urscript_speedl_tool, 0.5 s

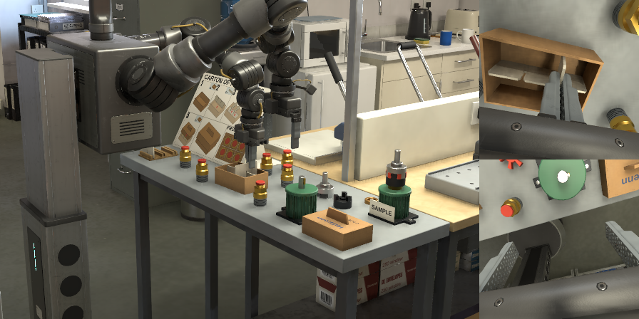R 116 523 1937, 0 100 0, 55 0 -83, 110. L 39 679 2213, 0 100 -1, 65 0 -76, 2. Base. Camera 754, 0 29 96, 100 -1 0

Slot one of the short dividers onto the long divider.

speedl(in_tool([0.000, 0.000, 0.000, 0.00, 0.00, 0.00]), a=5) # right
rq_move(0) # right
speedl(in_tool([0.002, 0.000, 0.051, 0.00, 0.00, 0.00]), a=5) # left
rq_move(255) # left
set_base([0.000, 0.000, 0.000])
